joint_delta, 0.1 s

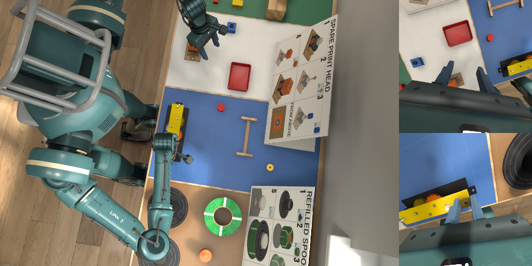R joints 78 32 -103 128 70 -82 -76, 291 -82 65, 0 -1 -100, -10 -99 1, 24. L joints 76 84 -79 132 -100 70 20, 379 290 175, 31 -17 -94, -49 -87 -1, 54. Torso joints 372. Base. Camera 424 -274 1368, -3 22 -98, 99 16 1

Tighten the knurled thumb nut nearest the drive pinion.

R467503533498490473759491 L500501500500500499499500 B500500500
